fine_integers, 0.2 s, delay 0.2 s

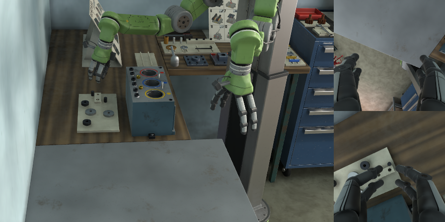R 523 -261 106, 15 -18 -97, -73 -68 1, 26, tips 18 -21 147, 18 21 146, -18 21 147, -18 -21 147. L 417 480 292, 0 0 -100, 0 -100 0, 126, tips 18 74 147, 18 -74 147, -18 -74 147, -18 74 147. Base. Camera 1255 1392 1017, -47 -72 -51, -85 52 6
52296,-26147,10637,27731,-12040,3252,2619,1826,-2118,14661,1842,2101,14644,-1842,2080,14669,-1842,-2132,14675,41717,47996,29158,31412,1,-11,12610,1842,7400,14657,1842,-7408,14653,-1842,-7408,14653,-1842,7407,14654,0,0,0

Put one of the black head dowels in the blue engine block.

54893,-28732,5779,28363,-10762,3507,2627,1826,-2062,14665,1842,2096,14650,-1842,2056,14674,-1842,-2197,14688,41717,47996,29144,31406,0,-24,12610,1842,7400,14657,1842,-7408,14653,-1842,-7409,14653,-1842,7407,14654,5,-5,0
